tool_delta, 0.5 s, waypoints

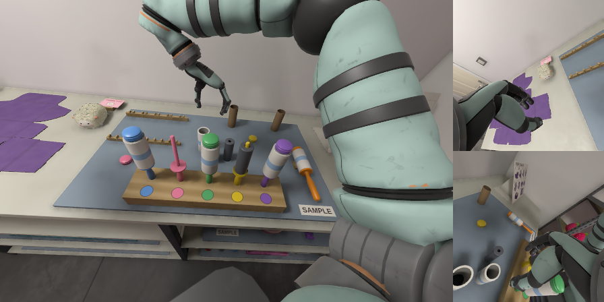R -20 231 380, 0 100 0, 97 0 -23, 56, tips 12 5 105, 18 74 106, 4 74 105. L -491 208 234, -1 100 2, 47 2 -88, 27, tips 13 -19 104, 18 -59 105, 3 -59 105. Base. Head -29 37. Camera 1304, 7 73 68, 100 -10 0

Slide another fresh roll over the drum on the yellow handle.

R509506639500500505499t500500500i501500500m500500500 L500500500500500500501t500501500i500500500m500501500 B500500500
